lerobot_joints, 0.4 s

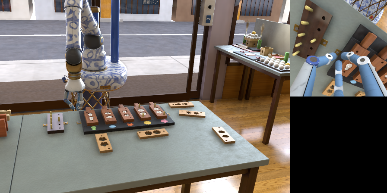R joints 33 32 13 123 -15 27 -98, 411 -139 81, 0 0 -100, 0 100 0, 14, tips 0 -15 146, 13 8 147, -12 7 147. Torso joints 577. Base. Camera 1715 -233 664, -88 30 -37, 30 95 5
{"j1.pos": 33.3, "j2.pos": 31.7, "j3.pos": 13.5, "j4.pos": 123.0, "j5.pos": -15.2, "j6.pos": 27.2, "j7.pos": -98.4, "grip.pos": 10, "thumb_x.pos": 0.0, "thumb_y.pos": -14.8, "thumb_z.pos": 146.4, "index_x.pos": 13.0, "index_y.pos": 7.6, "index_z.pos": 146.8, "middle_x.pos": -12.4, "middle_y.pos": 7.4, "middle_z.pos": 146.6, "t1.pos": 576.7, "forward.pos": 0.0, "left.pos": 0.0, "turn_left.pos": 0.0}

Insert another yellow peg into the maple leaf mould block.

{"j1.pos": 41.4, "j2.pos": 38.9, "j3.pos": 12.8, "j4.pos": 114.0, "j5.pos": -16.9, "j6.pos": 29.0, "j7.pos": -106.6, "grip.pos": 10, "thumb_x.pos": 0.0, "thumb_y.pos": -14.9, "thumb_z.pos": 146.4, "index_x.pos": 13.6, "index_y.pos": 7.1, "index_z.pos": 146.8, "middle_x.pos": -12.6, "middle_y.pos": 6.9, "middle_z.pos": 146.3, "t1.pos": 576.6, "forward.pos": 0.0, "left.pos": 0.0, "turn_left.pos": 0.0}
